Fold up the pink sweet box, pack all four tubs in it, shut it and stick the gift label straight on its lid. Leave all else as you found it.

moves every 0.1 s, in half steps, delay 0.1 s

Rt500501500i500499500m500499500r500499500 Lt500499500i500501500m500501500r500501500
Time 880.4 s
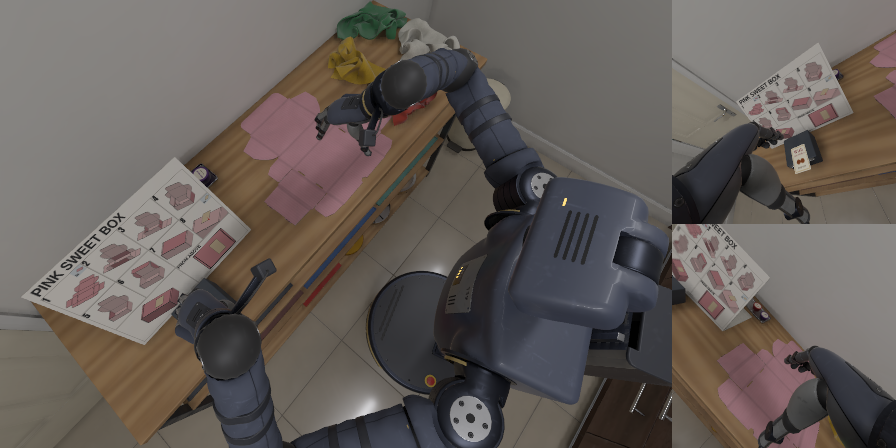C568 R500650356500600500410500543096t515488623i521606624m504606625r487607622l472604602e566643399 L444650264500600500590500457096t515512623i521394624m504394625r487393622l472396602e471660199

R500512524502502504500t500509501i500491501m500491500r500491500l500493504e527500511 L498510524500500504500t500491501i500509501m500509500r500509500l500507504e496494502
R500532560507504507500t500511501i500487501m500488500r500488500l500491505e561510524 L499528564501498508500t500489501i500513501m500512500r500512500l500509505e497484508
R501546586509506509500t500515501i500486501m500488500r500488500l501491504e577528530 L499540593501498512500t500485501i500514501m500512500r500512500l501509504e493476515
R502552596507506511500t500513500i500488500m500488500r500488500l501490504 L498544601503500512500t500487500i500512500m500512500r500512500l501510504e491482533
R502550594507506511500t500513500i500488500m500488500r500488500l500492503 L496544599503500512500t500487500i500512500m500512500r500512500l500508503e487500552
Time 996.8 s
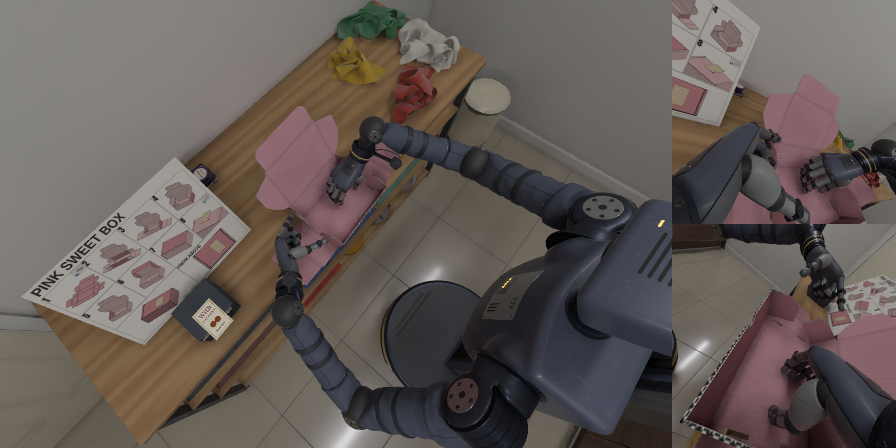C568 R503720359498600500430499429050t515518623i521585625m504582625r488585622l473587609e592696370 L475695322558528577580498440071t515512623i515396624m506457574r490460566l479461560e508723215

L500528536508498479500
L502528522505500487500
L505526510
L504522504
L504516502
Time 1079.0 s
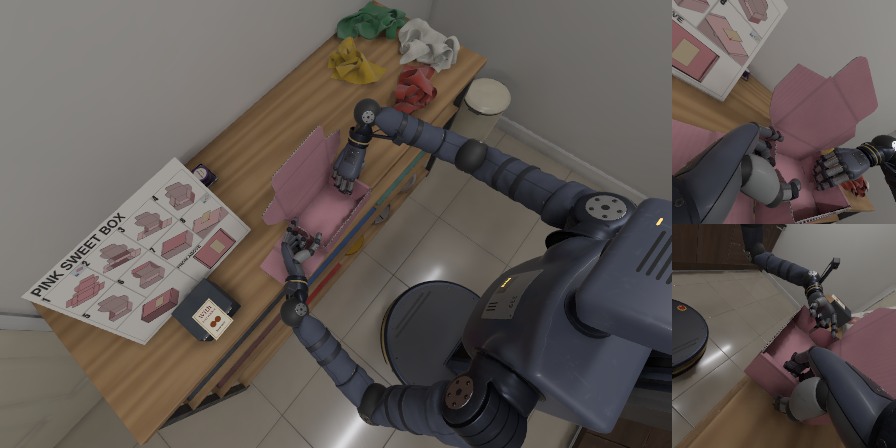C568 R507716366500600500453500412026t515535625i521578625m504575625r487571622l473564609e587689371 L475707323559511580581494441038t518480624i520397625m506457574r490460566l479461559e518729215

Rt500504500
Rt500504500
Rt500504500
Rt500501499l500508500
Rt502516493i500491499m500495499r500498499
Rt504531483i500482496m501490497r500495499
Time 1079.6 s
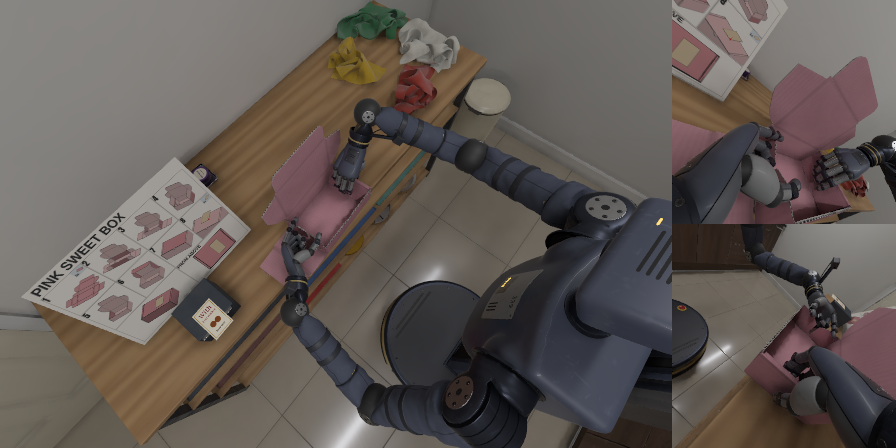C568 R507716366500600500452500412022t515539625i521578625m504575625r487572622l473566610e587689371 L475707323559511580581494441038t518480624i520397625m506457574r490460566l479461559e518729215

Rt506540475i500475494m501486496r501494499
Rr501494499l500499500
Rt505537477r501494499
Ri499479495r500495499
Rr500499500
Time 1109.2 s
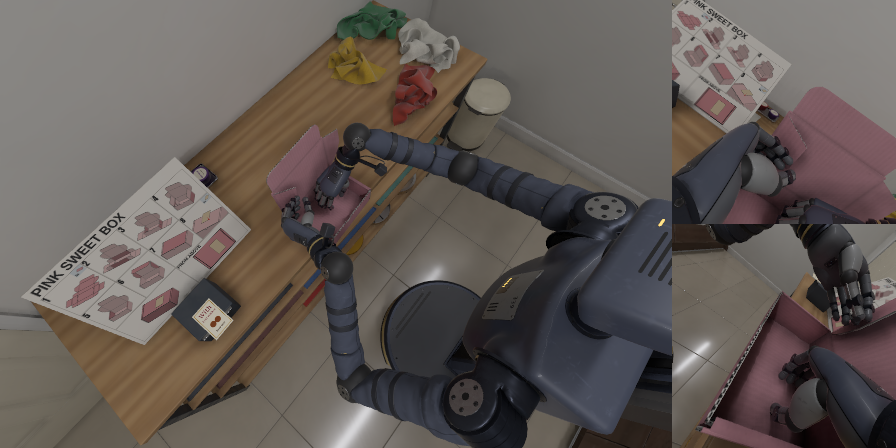C568 R493720354499600500432500426036t514522624i521572625m504573625r488575622l473577610e582693364 L470687340502534594600500498006t515465625i521445625m504444625r488443622l473441609e505720230

hold
L496504504
Lm500498501
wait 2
L517504468496504500500m500497501
L538504436492510503500e491502431
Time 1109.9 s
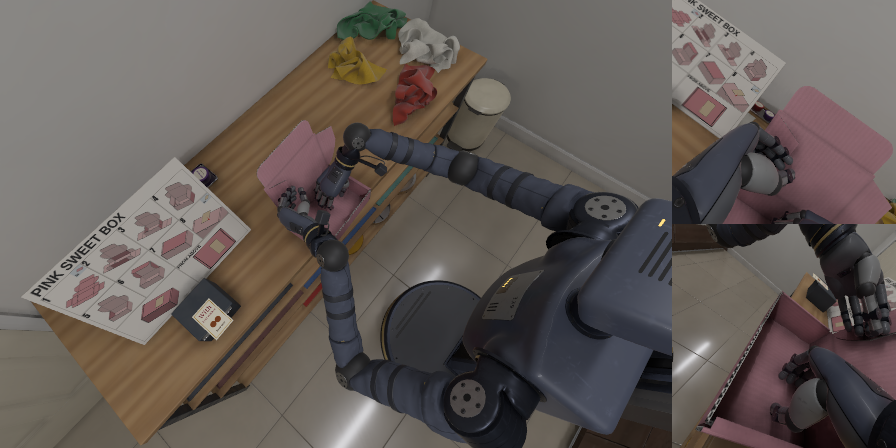C568 R493720354499600500432500426036t514522624i521572625m504573625r488575622l473577610e582693364 L468686344502534594600501498004t515463625i521444625m504445625r488443622l473441609e505719235

L535502434485518508500e474484422
R502528504 L521500454479524512500m500501500e461464436
R502512504 L513498471475528515500m500501500
R502498504502500498500 L512498479473530515500
R496500500509496509500i500501500 L510498479475530513500
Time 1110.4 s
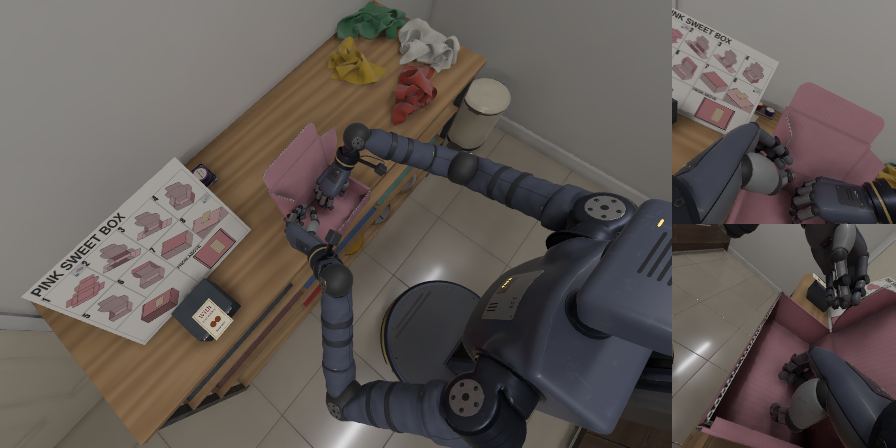C568 R493720354500600500432500426036t514522624i521573625m504573625r488575622l473577610e582693364 L476687330513548587598507481005t515463625i521444625m504443626r488443622l473441609e498714219

R489508495518492520500t501498500i500501500m500501501 L510496477475528513500
R485514491523490526500 L510494477475528515500
R483522492523490526500t500499500 L508496479475528515500
R481530494523490526500i500506501 L506498479473528513500
R480536498521490524500i500509502 L504496476473526513500
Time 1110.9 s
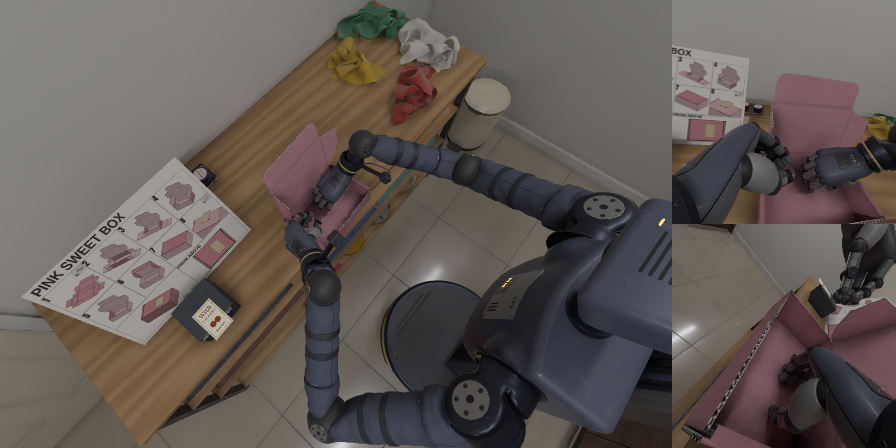C568 R490720353482597514437499422039t516518624i521568624m504575626r488575622l473577610e586697365 L480686324526568568588512454005t515463625i521444625m504443626r488443622l473441609e489701212

R475536511514494515500i500511502 L503492466471522513500
R468536521t500503500i500513503 L502488456469518513500
R463536530i501515503 L497478436471504509500
R461536532t501502500i501516503 L493470416473486507500
R461536532i501516503 L490464404476476504500
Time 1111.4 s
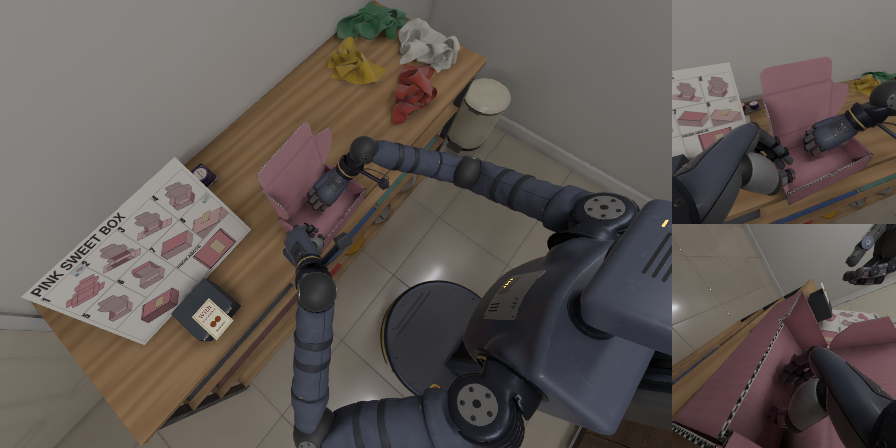C568 R484720355468592521441498419037t514519624i520568624m504575626r488575622l473577610e585698364 L482683311526586543578507438005t515463625i521444625m504443626r488443622l473441609e483689207

R467536530i501516502 L488462403478470504500
R486528518i501516502 L486462403478468504500
R504518504t500499500i501515502 L487464411480470504500
R517508492 L492478444486482501500
R522492482 L496492480
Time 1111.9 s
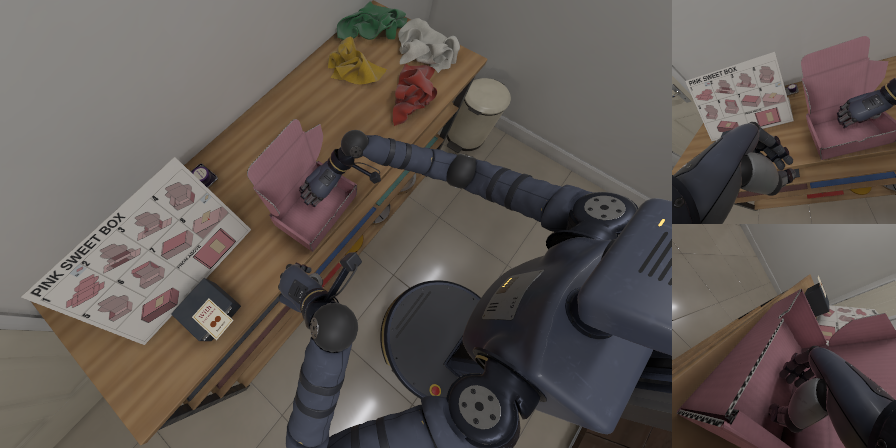C568 R480720359468592521441498419040t515521624i520576625m504575626r488575622l473577610e581695363 L480673284512594531591501459005t515463625i521444625m504443626r488443622l473441609e482675195

R520456482t500499500i503506501
R517414488500502496500i501497500
R523402490491506493500i500490499
R529416489483510488500i499489499
R533442491476514482500i499492499
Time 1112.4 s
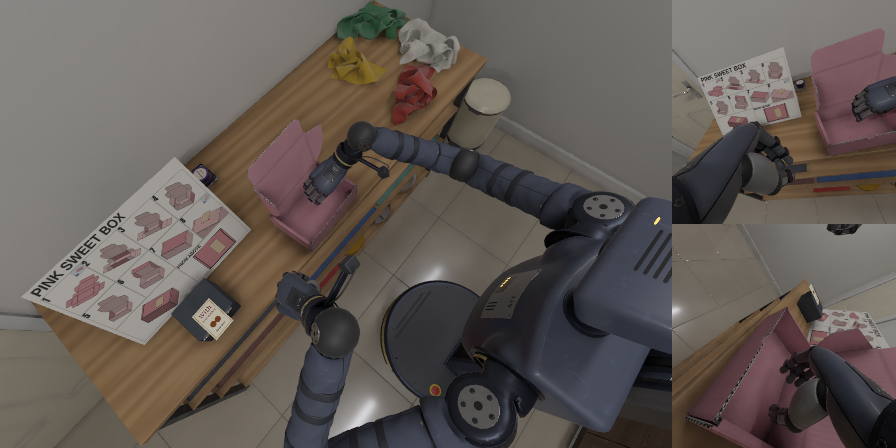C568 R485706355472594520439499421044t515519624i522582626m504575626r488575622l473577610e583691366 L480671281512595528592500462005t515463625i521444625m504443626r488443622l473441609e482674194

R533462493472518481500
R533474493470518481500
R534478495472516481500
R536482496472518481500
R536486496472518481500
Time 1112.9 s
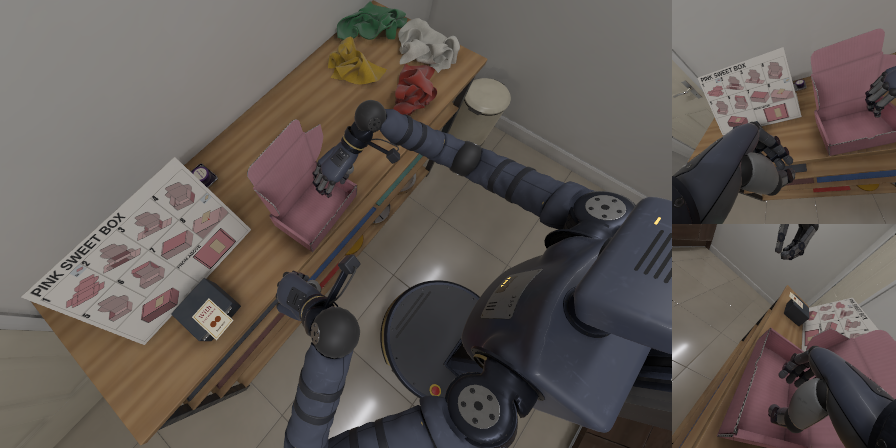C568 R495695352490599499428492432040t515519624i521575625m504575626r488575622l473577610e583688368 L480672281512595528592500462005t515463625i521444625m504443626r488443622l473441609e482674194

R540488498472518483500
R544486502472518483500
R555486508470520485500e540518518
R566486515471522489500
R579486526471524491500
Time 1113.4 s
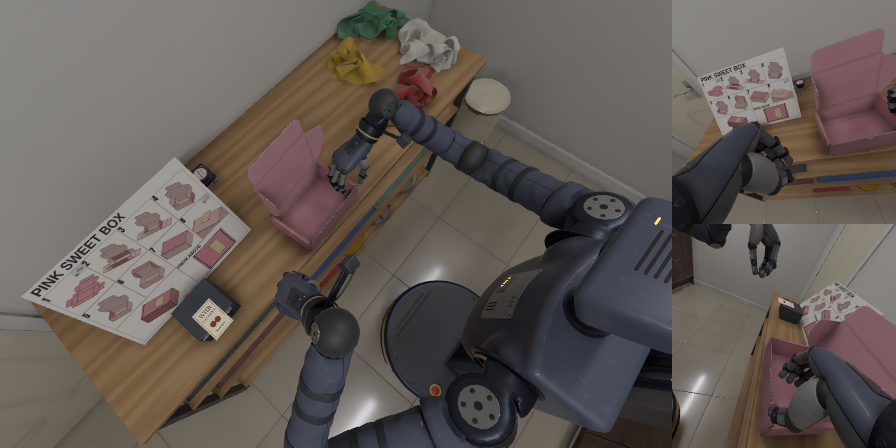C568 R507691351503596474415488448040t515519624i521575625m504575626r488575622l473577610e589691371 L480672281512595528592500462005t515463625i521444625m504443626r488443622l473441609e482674194

R590488531471524493500
R596488536473524495500
R598488538474526497500
R598488538474526497500
R598490536471526495500
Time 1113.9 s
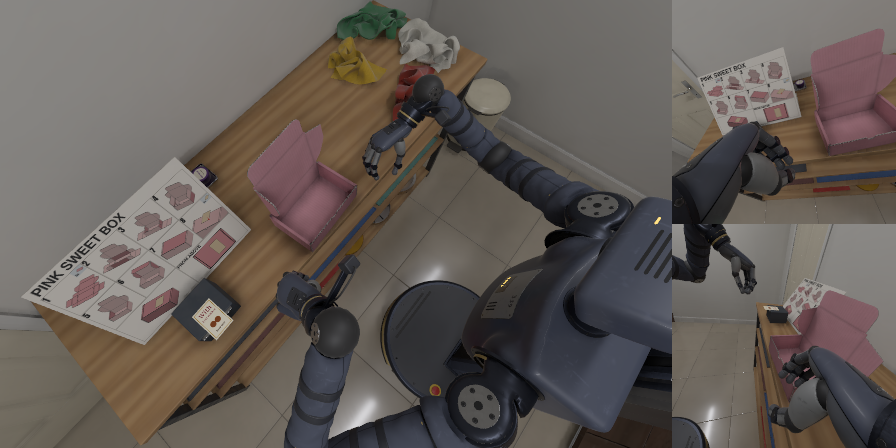C568 R530687359498586450405483473040t515519624i521575625m504575626r488575622l473577610e612701376 L480672281512595528592500462005t515463625i521444625m504443626r488443622l473441609e482674194

R598490536471524495500
R594490535474522497500
R559494522484514498500
R521498508
hold
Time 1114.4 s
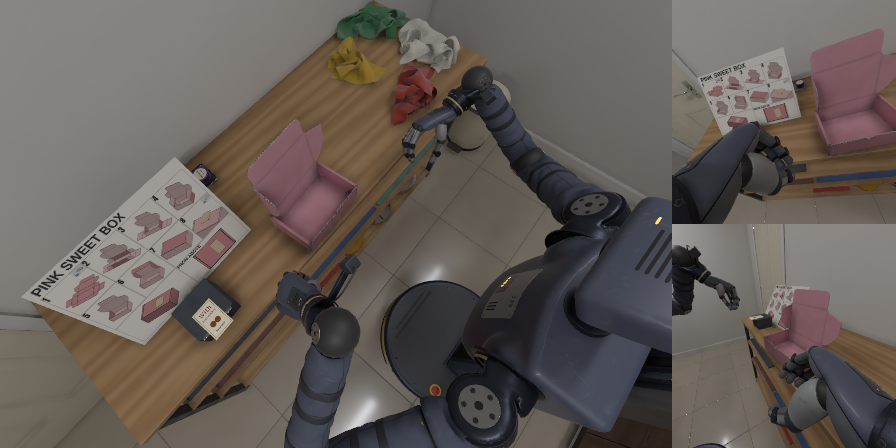C568 R554684367488573433402482498040t515519624i521574625m504575626r488575622l473577610e636706375 L480671281512595528592500462005t515463625i521444625m504443626r488443622l473441609e482674194

hold
hold
hold
L502498500
R500502500 L504496498
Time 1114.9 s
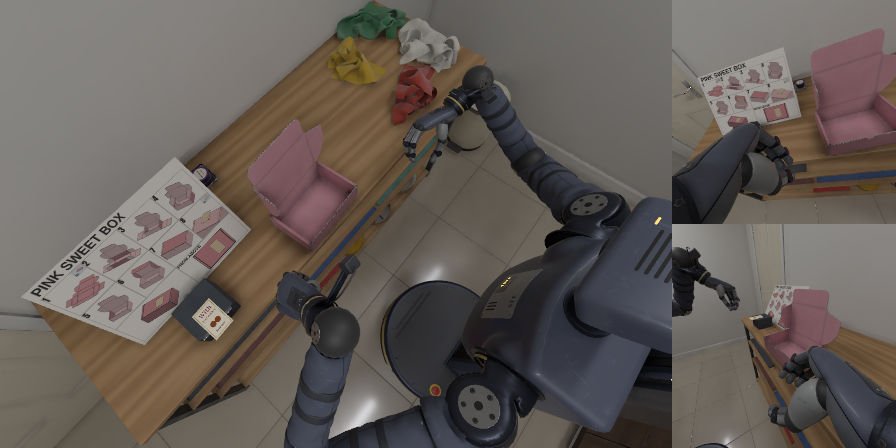C568 R554684367489573433402483497040t515519624i521574625m504575626r488575622l473577610e636706375 L480672281512595528592500462005t515463625i521444625m504443626r488443622l473441609e482674194

hold
hold
L500500498
hold
R500498500
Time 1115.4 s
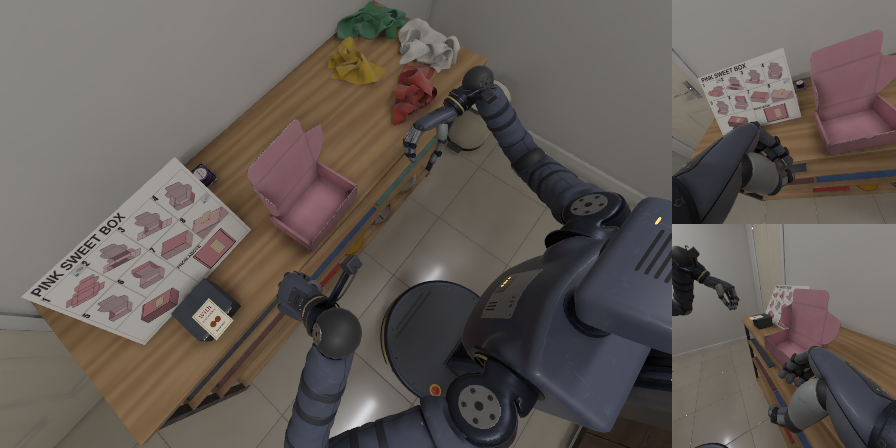C568 R554684367489573433402483497040t515519624i521574625m504575626r488575622l473577610e636706375 L480671281512595528592500462005t515463625i521444625m504443626r488443622l473441609e482673194

R500494500e500494500 L500494500e502492496
R500484500e500484500 L500482500e502480496
R500470500e500472498 L500470500e500470498
R500460500e500460500 L502460500e500462500
R500450500e498454502 L502452500e498454502
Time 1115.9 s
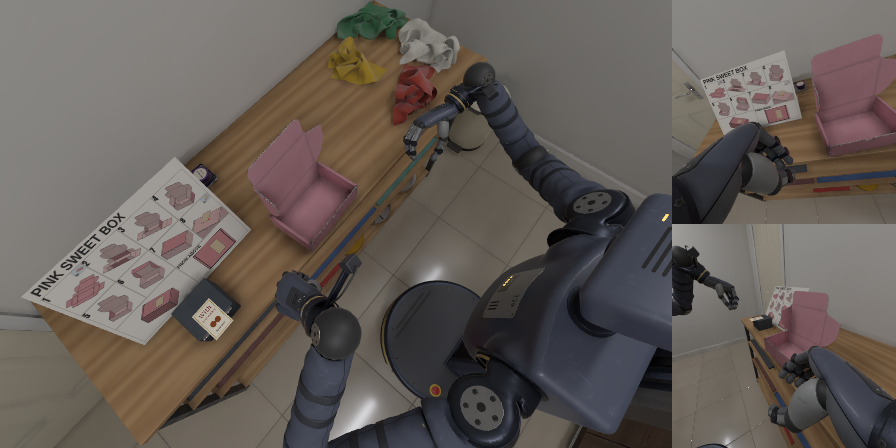C568 R553680367489573433402483497040t515519624i521574625m504575626r488575622l473577610e636702375 L480667281512595528592500462005t515463625i521444625m504443626r488443622l473441609e482670194

R502446500e496452504 L500446500e497454506
R502450500e498456502 L500450500e498456504
R500456500e500458500 L500456500e500458500
R500458500e500458500 L500460500e500458498
R500460498e502460500 L500460500e502460498
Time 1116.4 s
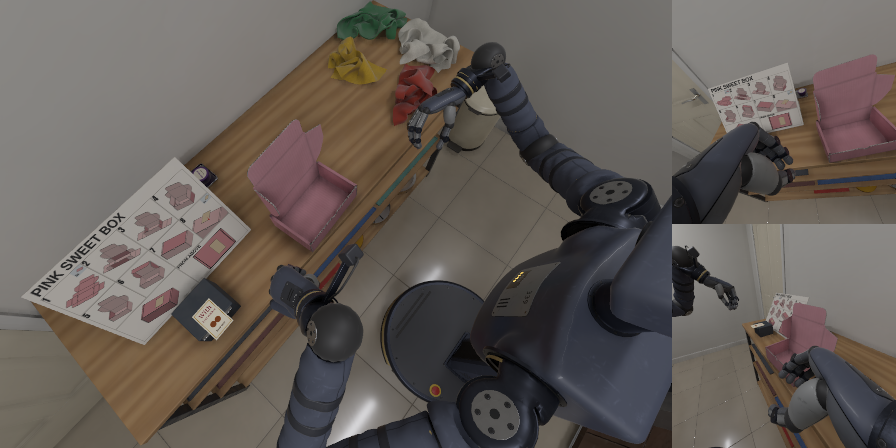C568 R554667367489573433402483497040t515519624i521574625m504575626r488575622l473577610e635690376 L480654281512595528592500462005t515463625i521444625m504443626r488443622l473441609e482658195

R500460500e502460500 L500460500e500460500
R500462500e500460498 L500462500e502462498
R500458500e500458500 L500456500e500458500
R500456500e500458500 L500456500e500456500
R500458500e500458500 L500458500e500458498
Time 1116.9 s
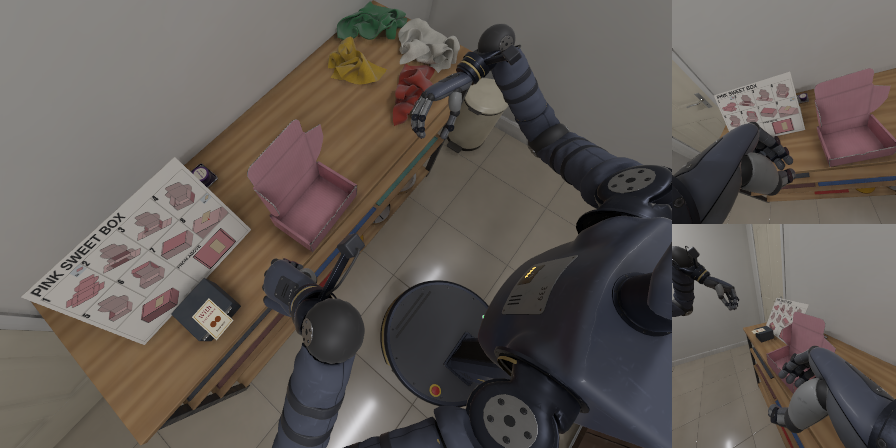C568 R554656367489573433402483497040t515519624i521574625m504575626r488575622l473577610e636679376 L480643281512595528592500462005t515463625i521444625m504443626r488443622l473441609e482646195

R500458500e500458500 L500460500e502460498
R500458500e500458500 L500458500e500458500
R500458500e500458500 L500458500e500458500
R500460500e502460498 L500460500e502460498
R502466500e504462496 L500466500e503460494
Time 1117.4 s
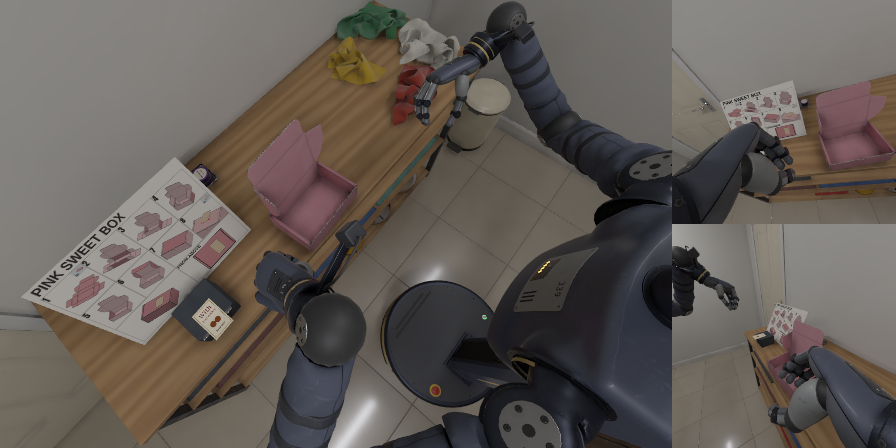C568 R553645367489573433402483497040t515519624i521574625m504575626r488575622l473577610e635668376 L480632281512595528592500462005t515463625i521444625m504443626r488443622l473441609e482635195

R502476498e506470495 L502476500e503468492
L502488498
R500498500
hold
hold
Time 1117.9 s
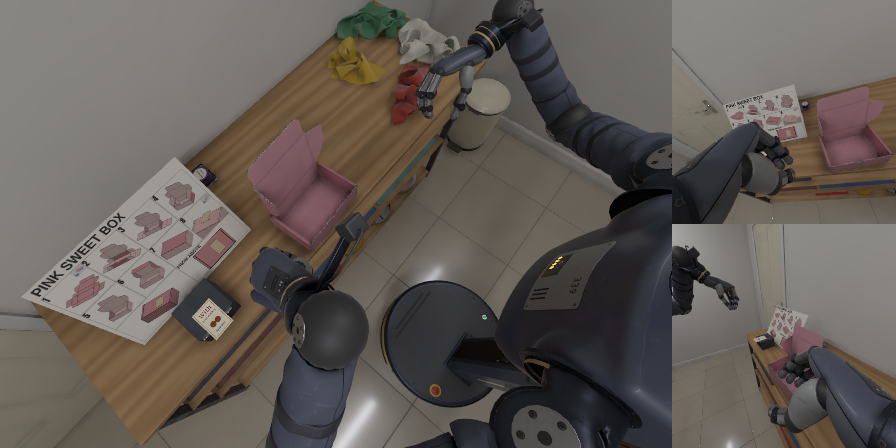C568 R554640367489573433402483497040t515519624i521574625m504575626r488575622l473577610e636662375 L480627281512595528592500462005t515463625i521444625m504443626r488443622l473441609e482629194

hold
hold
B501500497
B504500491
B507500482
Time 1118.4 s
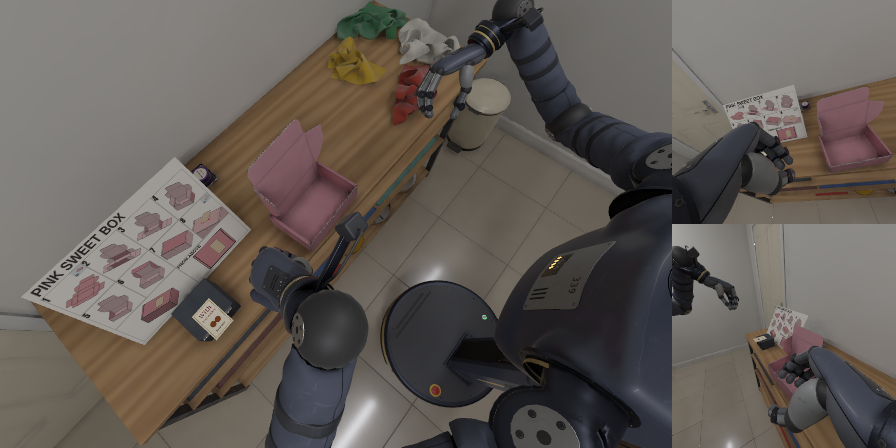C568 R554640367489573433402483497040t515519624i521574625m504575626r488575622l473577610e636662375 L480627281512595528592500461005t515463625i521444625m504443626r488443622l473441609e482629194

B510500474
L499500506 B512500467
L501500506 B515499460
R502500502500502500500 B518499452
B521499446
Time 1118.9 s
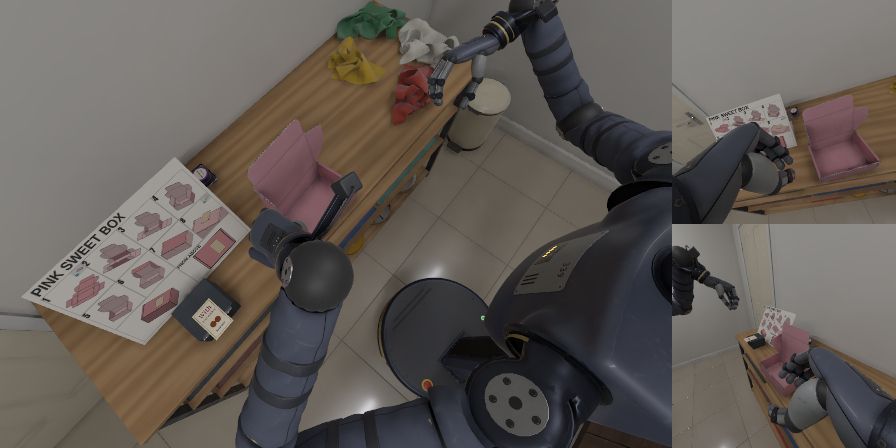C568 R561640376482573435402483507040t515519624i521574625m504575626r488575622l473577610e644662375 L480627298515595527588500452005t515463625i521444625m504443626r488443622l473441609e472629211

B523499441
R500500502 B525498435
B527498430
B529498427
B530498424
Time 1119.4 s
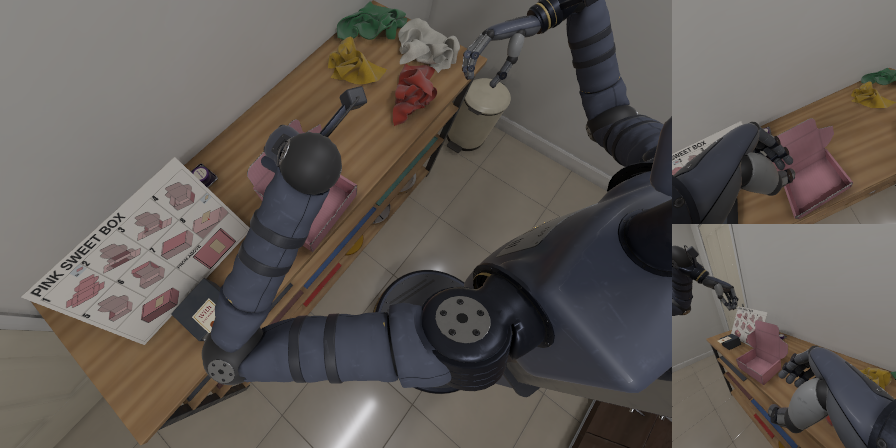C568 R582640392467573441406483531040t515519624i521574625m504575626r488575622l473577610e663662373 L484627335520595523575500433005t515463625i521444625m504443626r488443622l473441609e458629253

L502500502 B531498419
R502500500 B531497417
B532497416
R504500500 B533497417
B533497417
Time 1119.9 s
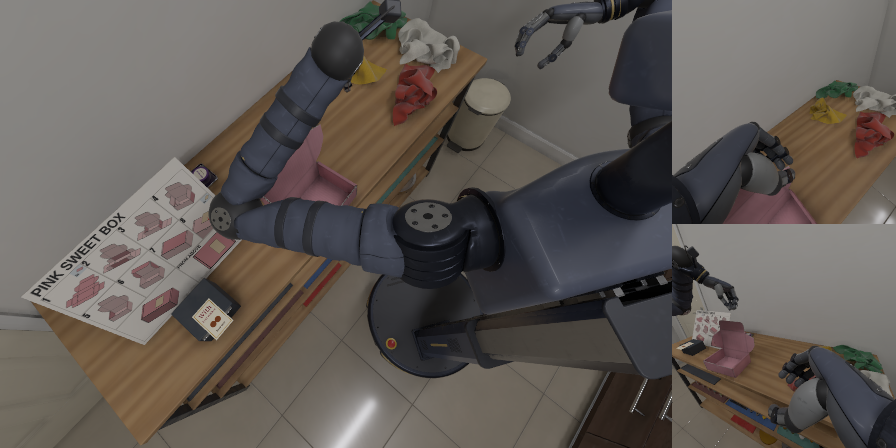C568 R613640406451573453420483557040t515519624i521574625m504575626r488575622l473577610e685662363 L503627381526595516551500414005t515463625i521444625m504443626r488443622l473441609e453629310

B532497417
B531497419
B531497422
B530497425
B528498429
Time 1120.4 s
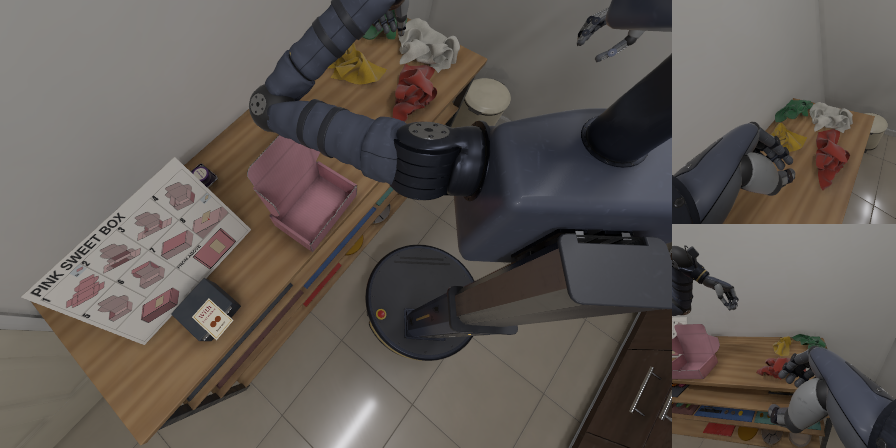C568 R649640411439573470441483579040t515519624i521574625m504575626r488575622l473577610e703662348 L536627420530595507523500403005t515463625i521444625m504443626r488443622l473441609e467629368

B526498433
B524498437
B522498442
B520498449
L498498498 B517498455
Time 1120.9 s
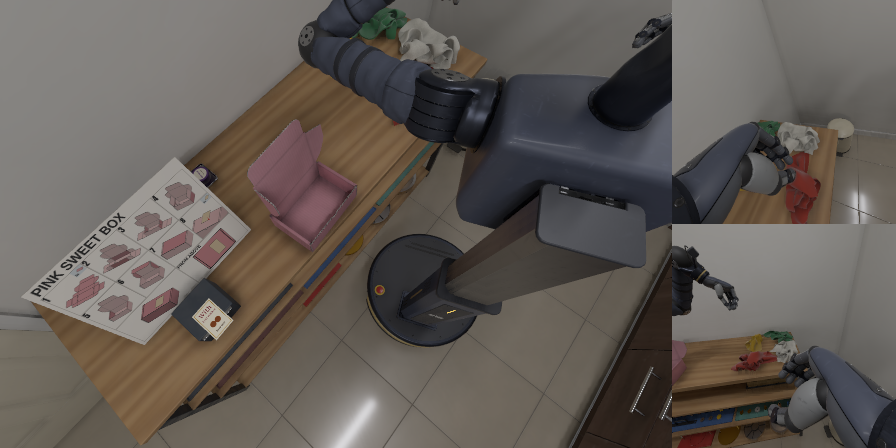C568 R677640406433573486462483591040t515519624i521574625m504575626r488575622l473577610e714662332 L570627443531595499498500400005t515463625i521444625m504443626r488443622l473441609e490629409

R498500500 B514499463
B512499470
R496498498 B509499476
L498500498 B506499483
R498498500 L496500498 B502499491
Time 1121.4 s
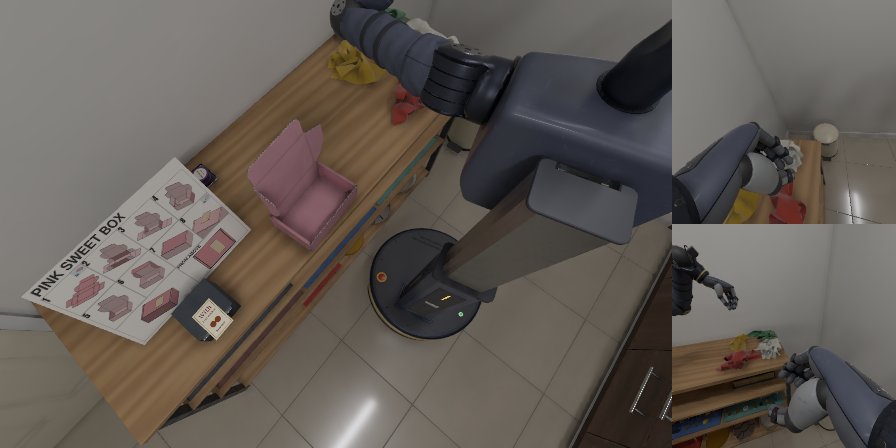C568 R691640401432573495474483595040t515519624i521574625m504575626r488575622l473577610e718662323 L590627452530595496485500401005t515463625i521444625m504443626r488443622l473441609e506629429

B498499495
B492499494
B485499490
B477500484
B470500477
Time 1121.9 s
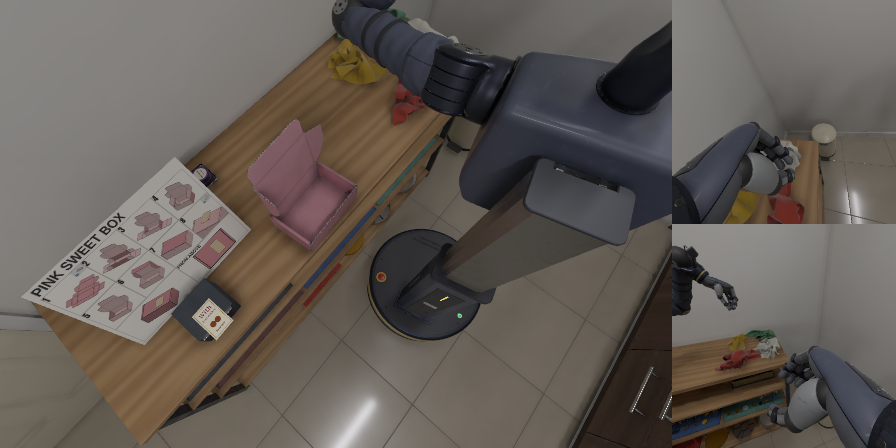C568 R690640398432573496476483595040t515519624i521574625m504575626r488575622l473577610e717662319 L590627450530595495484500401005t515463625i521444625m504443626r488443622l473441609e505629427

L501496494 B464500473
B457501470
B451502466
L498500496 B446502464
B441502464
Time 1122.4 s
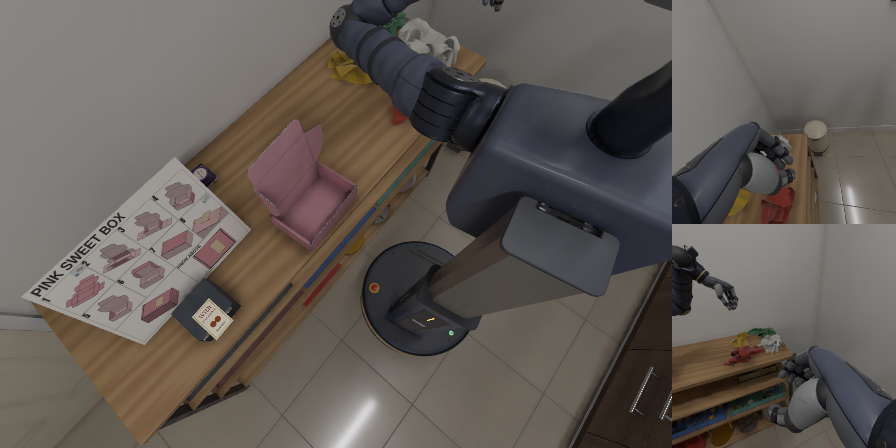C568 R686640373432573501483483597040t515519624i521574625m504575626r488575622l473577610e707662292 L590627432530595493476500403005t515463625i521444625m504443626r488443622l473441609e504629416

B437503462
B433504460
B430504460
R500500498 B428504462
B427504462
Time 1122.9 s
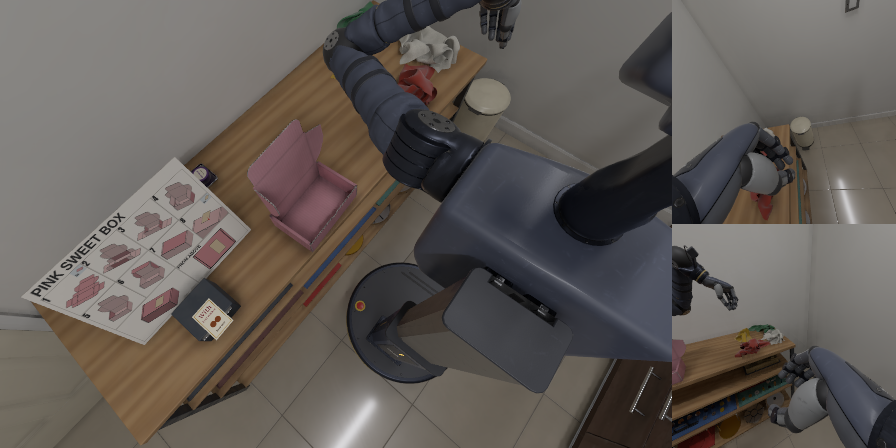C568 R675640330433573510496483598040t515519624i521574625m504575626r488575622l473577610e685662248 L588627402528595489464500407005t515463625i521444625m504443626r488443622l473441609e500629398

B426504462
B426504463
B427504464
B429504465
B432503467
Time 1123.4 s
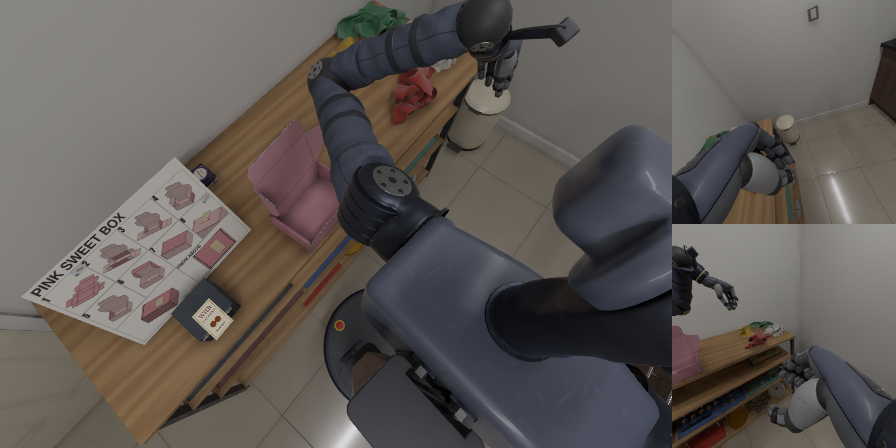C568 R655640284435573520511483598040t515519624i521574625m504575626r488575622l473577610e653662201 L579627368527595485450500413005t515463625i521444625m504443626r488443622l473441609e492629377

B435503470
B438503471
B442503472
B447502476
R500500502 B453502479
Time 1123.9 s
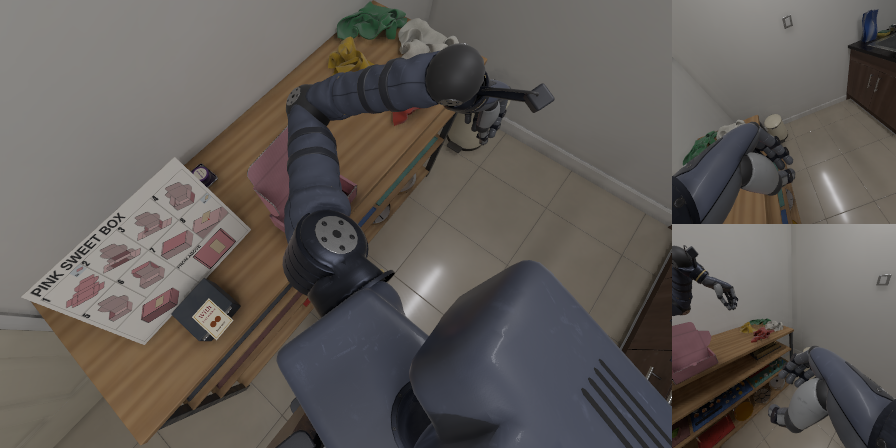C568 R632640248438573528523483596040t515519624i521574625m504575626r488575622l473577610e620662166 L567627340525595482440500420005t515463625i521444625m504443626r488443622l473441609e482629360

B459502481
B466501484
L502502504 B472501489
B479501492
B486501495
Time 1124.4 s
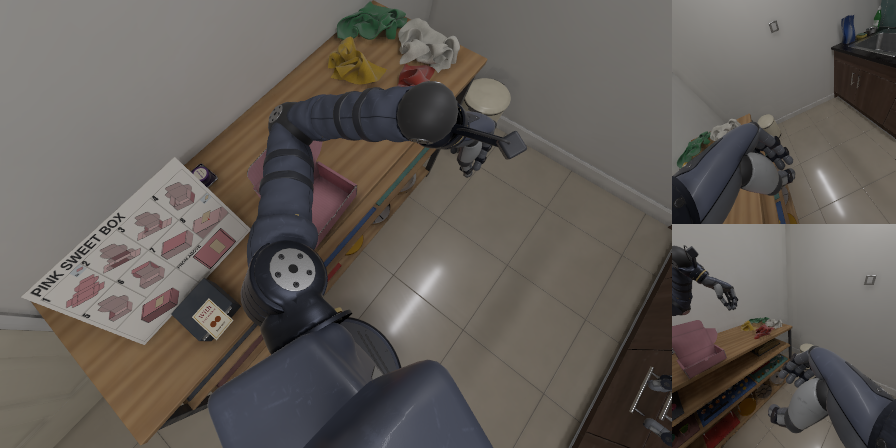C568 R616640227440573533530482594040t515519624i521574625m504575626r488575622l473577610e597662146 L558627324523595480434500425005t515463625i521444625m504443626r488443622l473441609e475629350

hold
B499501506
R505502506 B501501516
B500501530
R496498502500498500500 B500501544
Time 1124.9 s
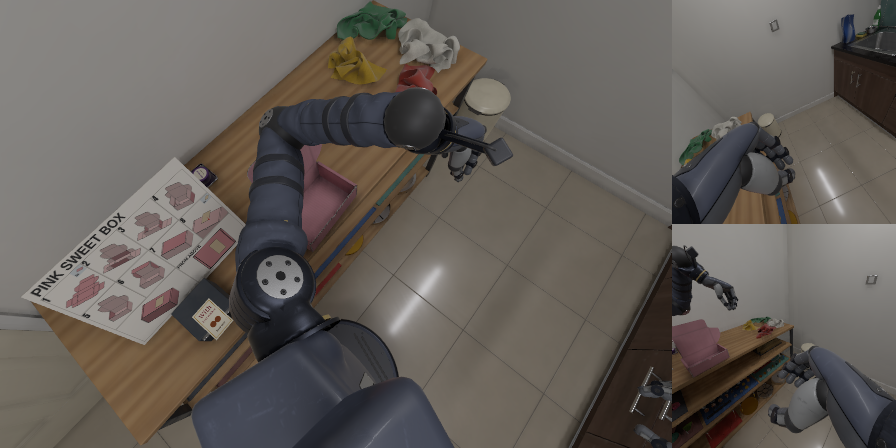C568 R613640228440573531528483594040t515519624i521574625m504575626r488575622l473577610e595662146 L553627324523595480435500424005t515463625i521444625m504443626r488443622l473441609e469629348

L492498501 B500501557
R496498502 B500501566
B500501572
R500500502 B500501574
B499501573
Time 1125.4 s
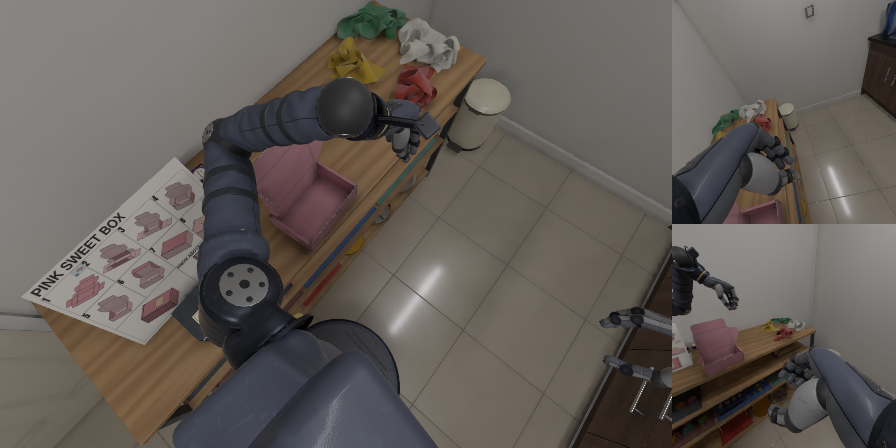C568 R606640254434573517507483598040t515519624i521574625m504575626r488575622l473577610e607662171 L527627335527595486453500412005t515463625i521444625m504443626r488443622l473441609e440629341

B499501569
B499501562
B499501552
B499501539
R504502498 B500501525
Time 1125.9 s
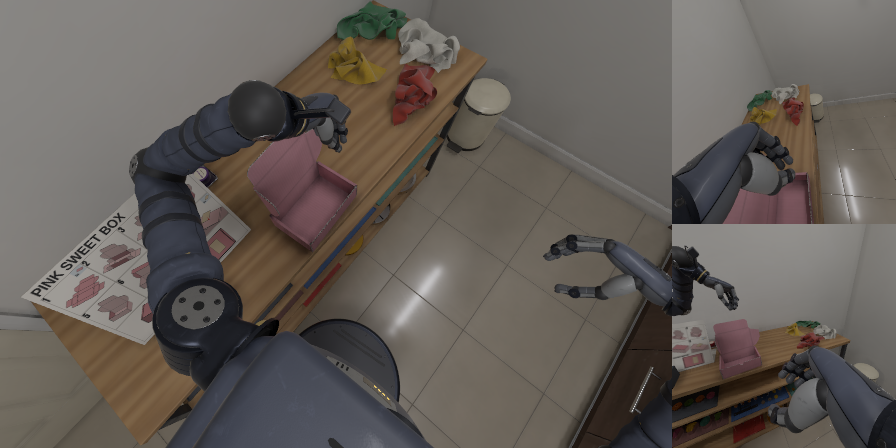C568 R592640281432573501483483597040t515519624i521574625m504575626r488575622l473577610e613661201 L496627341530595493476500403005t515463625i521444625m504443626r488443622l473441609e410629325

L504500498 B500501510
R504500496 L506500499
hold
hold
hold
